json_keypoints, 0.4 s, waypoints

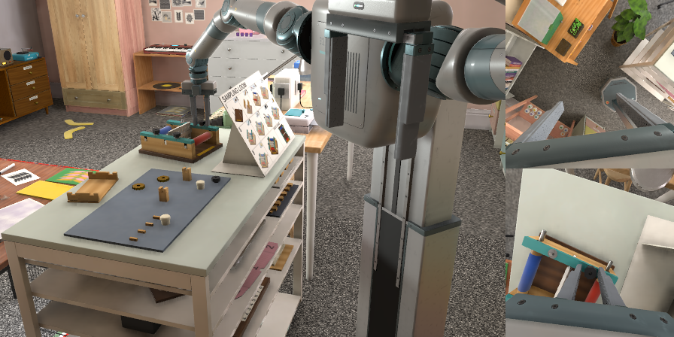R 101 -946 98, 0 0 -100, -78 62 1, 39. L 385 417 496, 0 0 -100, 0 -100 0, 128. Base. Camera 780 898 698, -41 -83 -38, -89 45 -2
{"right": {"points": [101.7, -946.3, 218.1, 124.4, -964.5, 97.9, 78.0, -927.4, 98.2]}, "left": {"points": [384.3, 417.7, 615.7, 384.7, 343.4, 495.9, 384.6, 491.4, 495.5]}, "base": [0.0, 0.0, 0.000]}

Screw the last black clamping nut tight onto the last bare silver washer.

{"right": {"points": [99.9, -945.8, 218.5, 122.7, -964.0, 98.4, 76.0, -927.2, 98.6]}, "left": {"points": [384.3, 417.5, 615.8, 384.1, 343.7, 495.7, 384.1, 491.7, 495.9]}, "base": [-0.5, -0.6, 0.000]}
